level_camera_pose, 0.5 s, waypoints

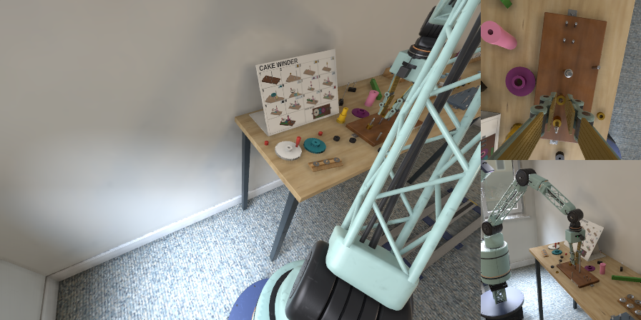R 655 520 783, 0 100 0, 45 0 -90, 20. Base. Camera 608, 0 73 68, 100 0 0
R664630446500600500545500410020 B500500500

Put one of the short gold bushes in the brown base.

R664634446500600500545500411010
